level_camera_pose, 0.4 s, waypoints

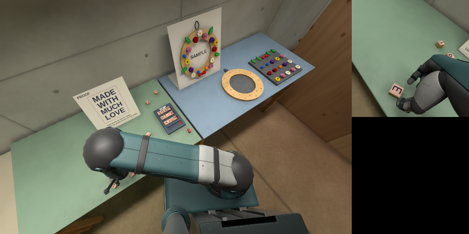R -340 891 84, 1 93 -37, -79 23 56, 22, tips 15 21 124, 15 73 126, 6 43 74. Base. Camera 945, 0 87 49, 100 0 0
R415723271501593463421523556022t500500500i500500500m500500500 B500500500

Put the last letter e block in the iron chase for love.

R415724270501593463421523557022t500499500i500498500m501500499
